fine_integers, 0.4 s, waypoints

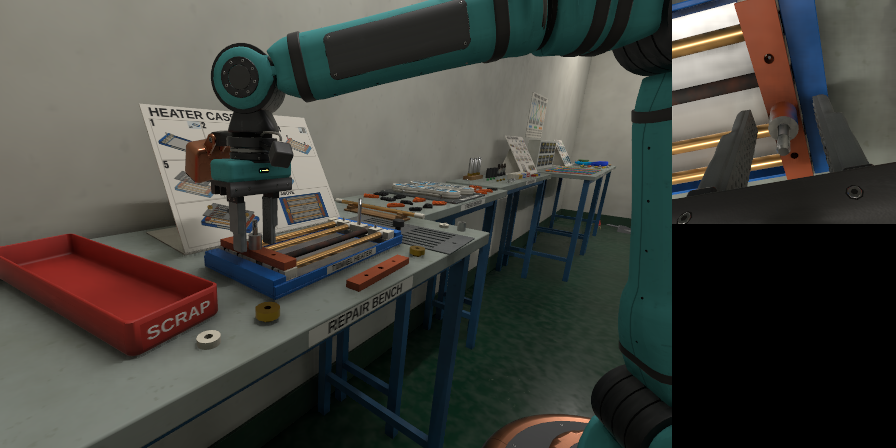R 362 586 61, -1 0 -100, -46 89 0, 44. Camera -136 673 217, 89 -39 -25, -40 -92 3
36237,58632,6111,7502,-30451,-30,4401

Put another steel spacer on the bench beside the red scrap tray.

36313,58624,6157,7501,-30452,-27,0
